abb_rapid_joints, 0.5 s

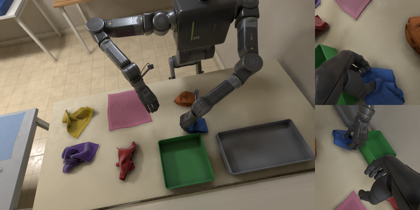R joints 52 97 -64 127 85 -40 2, 347 -349 162, 0 0 -100, 86 51 0, 41, tips 15 19 125, 21 75 126, 4 75 125, -13 76 121, -28 77 109. L joints 73 -11 -88 53 83 -70 -36, 450 -151 52, 5 34 -94, 12 93 34, 30, tips 15 -27 124, 21 -71 125, 4 -72 125, -12 -68 122, -28 -72 110. Torso joints 325. Base. Camera 787 -311 910, -50 -1 -87, 15 98 -10
T_ROB_R: MoveAbsJ [52.3,97.2,-64.0,127.5,84.8,-40.3,1.7], vmax, fine, tool0;
T_ROB_R: g_MoveTo 41.1;
T_ROB_R: Set_thumb [14.8,19.0,124.6];
T_ROB_R: Set_index [20.9,75.0,125.5];
T_ROB_R: Set_middle [4.1,75.2,125.3];
T_ROB_R: Set_ring [-12.8,75.9,121.5];
T_ROB_R: Set_little [-27.7,77.2,109.2];
T_ROB_L: MoveAbsJ [73.4,-10.7,-87.7,52.6,82.6,-69.7,-35.9], vmax, fine, tool0;
T_ROB_L: g_MoveTo 29.7;
T_ROB_L: Set_thumb [14.9,-26.6,123.9];
T_ROB_L: Set_index [21.0,-71.0,125.2];
T_ROB_L: Set_middle [4.0,-71.5,125.2];
T_ROB_L: Set_ring [-12.3,-68.3,122.0];
T_ROB_L: Set_little [-28.2,-72.1,110.0];
Set_torso [325.3];
Set_base [0.0,0.0,0.0];

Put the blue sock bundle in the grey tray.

T_ROB_R: MoveAbsJ [52.3,97.2,-64.1,127.4,84.8,-40.3,1.6], vmax, fine, tool0;
T_ROB_R: g_MoveTo 41.4;
T_ROB_R: Set_thumb [14.9,18.8,124.6];
T_ROB_R: Set_index [20.9,75.2,125.5];
T_ROB_R: Set_ring [-12.7,75.6,121.4];
T_ROB_R: Set_little [-27.6,77.4,109.1];
T_ROB_L: MoveAbsJ [75.0,-2.4,-83.7,64.5,86.1,-66.6,-32.0], vmax, fine, tool0;
T_ROB_L: g_MoveTo 52.2;
T_ROB_L: Set_thumb [15.2,-13.5,124.7];
T_ROB_L: Set_index [21.0,-80.1,125.3];
T_ROB_L: Set_middle [4.0,-80.0,125.2];
T_ROB_L: Set_ring [-12.3,-80.8,122.1];
T_ROB_L: Set_little [-27.7,-81.8,109.0];
Set_base [-0.2,0.0,0.0];
